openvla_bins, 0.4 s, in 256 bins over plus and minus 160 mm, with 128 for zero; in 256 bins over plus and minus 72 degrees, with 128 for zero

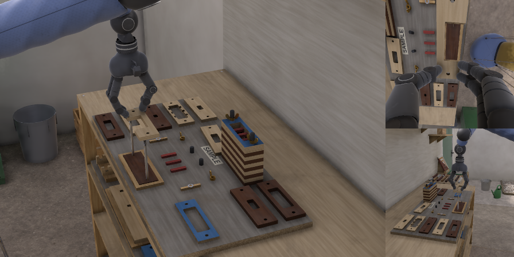R -175 -62 1878, 5 88 47, -94 20 -28, 33, tips 0 -29 177, 15 27 178, -15 27 178. Base. Camera 1025, -3 -88 -47

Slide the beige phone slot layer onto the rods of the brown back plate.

122 131 132 128 127 128 32 128 128 128 128 128 128 128 128 128 128 128 128
